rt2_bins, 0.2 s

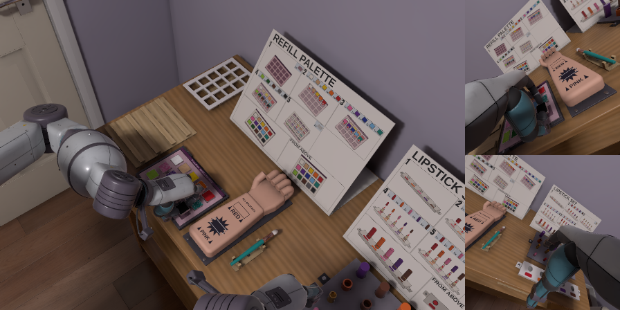R 626 -299 181, 0 0 -100, 100 0 0, 119, tips 21 -14 152, 30 130 154, 6 130 155. L 631 84 28, 13 9 -99, -99 -8 -13, 11, tips 24 -35 133, 26 -78 135, 9 -55 82. Camera 402 -493 1083, 33 49 -81, 83 -55 0

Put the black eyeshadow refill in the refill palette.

0 128 128 128 128 128 128 0 128 128 128 128 128 128 128 128 128 127 126 127 128 127 128 255 128 128 128 128 128 128 128 128 128
